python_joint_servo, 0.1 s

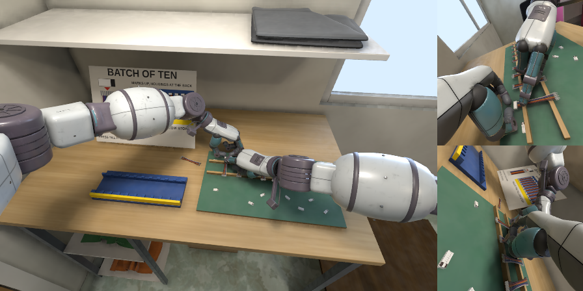R joints 84 54 -91 117 12 -37 37, 677 -104 18, 45 -3 -89, 56 79 25, 0, tips 45 96 117, 40 137 149, 7 49 80. L joints 99 27 -98 74 119 -47 -52, 750 -37 10, -13 -8 -99, -11 99 -7, 0, tips 24 -42 133, 27 -71 135, 9 -54 92. Torso joints 469. Base. Head 0 46. Camera 199 0 632, 70 0 -71, 0 -100 0
right.servo_j([1.463, 0.942, -1.581, 2.038, 0.216, -0.638, 0.651])
right.gripper.move(0.000)
right.move_thumb(0.045, 0.096, 0.117)
right.move_index(0.040, 0.137, 0.149)
right.move_middle(0.007, 0.049, 0.080)
left.servo_j([1.733, 0.465, -1.708, 1.291, 2.086, -0.819, -0.911])
left.gripper.move(0.000)
left.move_thumb(0.024, -0.042, 0.133)
left.move_index(0.027, -0.071, 0.135)
left.move_middle(0.009, -0.054, 0.092)
torso.move(0.469)
base.move(0.000, 0.000, 0.000)
head.move(-0.001, 0.798)

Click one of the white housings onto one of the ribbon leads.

right.servo_j([1.500, 0.912, -1.627, 2.013, 0.280, -0.690, 0.597])
right.move_index(0.044, 0.118, 0.154)
left.servo_j([1.732, 0.463, -1.705, 1.284, 2.088, -0.823, -0.915])
left.move_thumb(0.024, -0.046, 0.133)
left.move_index(0.027, -0.066, 0.135)
